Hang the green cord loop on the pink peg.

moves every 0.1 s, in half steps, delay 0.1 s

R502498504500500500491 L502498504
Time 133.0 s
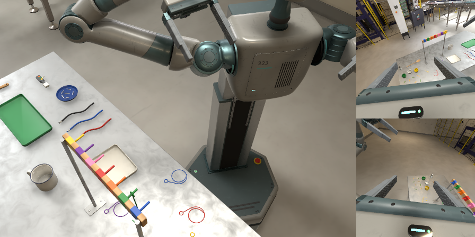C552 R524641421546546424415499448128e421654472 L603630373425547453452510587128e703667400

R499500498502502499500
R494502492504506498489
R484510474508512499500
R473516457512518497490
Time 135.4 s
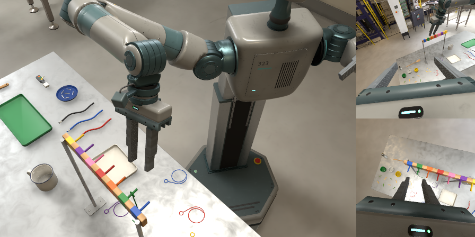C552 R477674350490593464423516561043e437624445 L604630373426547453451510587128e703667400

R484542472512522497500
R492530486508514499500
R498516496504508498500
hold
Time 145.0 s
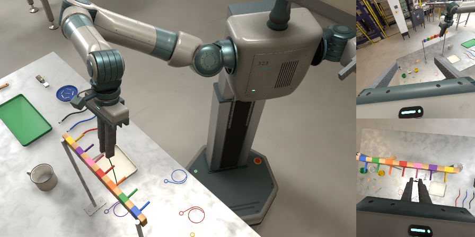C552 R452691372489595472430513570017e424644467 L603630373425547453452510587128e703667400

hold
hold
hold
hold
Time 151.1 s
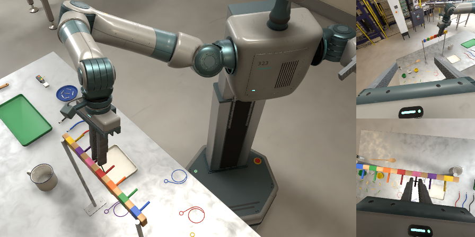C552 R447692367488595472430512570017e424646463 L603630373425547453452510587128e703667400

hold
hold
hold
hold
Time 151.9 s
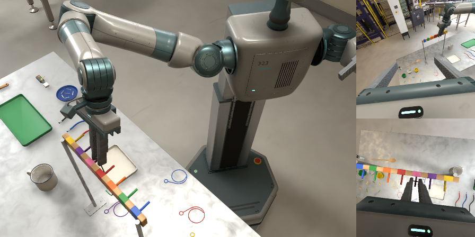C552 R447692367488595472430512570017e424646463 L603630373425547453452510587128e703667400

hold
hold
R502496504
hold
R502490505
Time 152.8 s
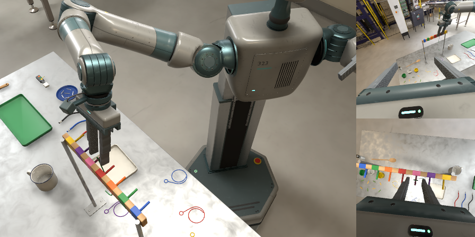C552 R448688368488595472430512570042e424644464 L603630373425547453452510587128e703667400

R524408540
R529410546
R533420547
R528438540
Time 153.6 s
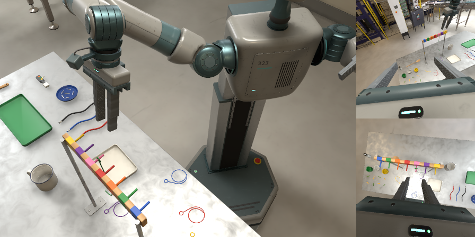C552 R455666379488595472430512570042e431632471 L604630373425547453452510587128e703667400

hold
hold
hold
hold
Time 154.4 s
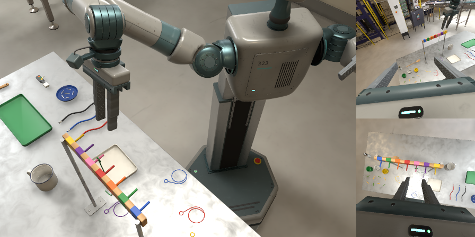C552 R455666379488595472430512570042e431632472 L603630373425547453452510587128e703667400

done
